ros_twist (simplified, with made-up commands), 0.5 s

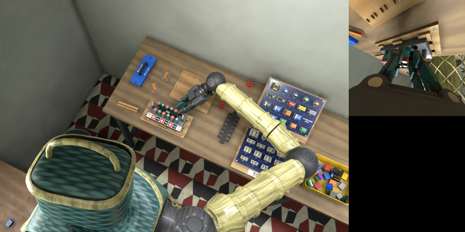R 603 -27 889, -43 50 -76, -75 -66 -1, 22. Base. Camera 64 -168 2269, 33 11 -94, 34 -94 1

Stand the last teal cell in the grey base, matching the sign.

twist: {linear: {x: 0.050, y: -0.030, z: 0.013}, angular: {x: -0.43, y: -0.44, z: 0.30}}
gripper: {position: 0.022}
cmd_vel: {linear: {x: 0.000, y: 0.000}, angular: {z: 0.000}}
